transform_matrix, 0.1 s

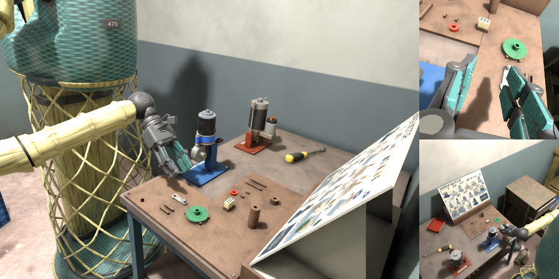R 517 -10 70, 77 0 -64, 0 -100 1, 44. Base. Camera 1003 -466 490, -57 69 -43, 75 66 6
matrix: 0.636 0.000 0.772 0.517 0.006 -1.000 -0.005 -0.010 0.772 0.008 -0.636 0.070; gripper: 0.044
base: 0.000 0.000 0.000

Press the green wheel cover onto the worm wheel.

matrix: 0.812 0.003 0.584 0.554 0.005 -1.000 -0.003 -0.025 0.584 0.005 -0.812 0.069
